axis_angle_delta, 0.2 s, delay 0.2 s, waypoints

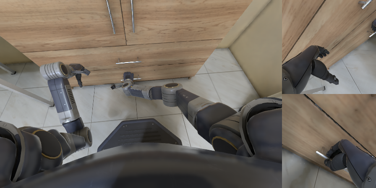R 603 64 175, 36 0 -93, 93 0 36, 0, tips 15 35 124, 21 49 123, 5 49 121, -12 53 120, -27 57 109. L 497 321 381, 0 14 -99, -100 0 0, 92, tips 15 7 125, 21 -101 125, 4 -100 126, -13 -101 122, -28 -100 105. Base. Head -5 64. Camera 95 -5 925, 43 -4 -90, -9 -100 0

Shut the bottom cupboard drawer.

right position: -0.9 -0.1 0.6; rotation: -0.67 -0.61 0.43 0.9; gripper: 2.9; thumb: 0.0 -1.0 0.0; index: 0.0 2.1 0.1; middle: -0.1 2.0 0.3; ring: 0.0 1.6 0.1; little: 0.0 1.2 0.0
left position: 0.0 0.0 0.1; rotation: 0.23 0.96 -0.17 0.2; gripper: 9.3; thumb: 0.0 0.1 -0.1; index: 0.0 0.0 0.0; middle: 0.0 0.1 0.0; ring: 0.0 0.0 0.0; little: -0.1 0.0 0.0
base: -0.1 0.0 0.0
head: -0.3 0.0
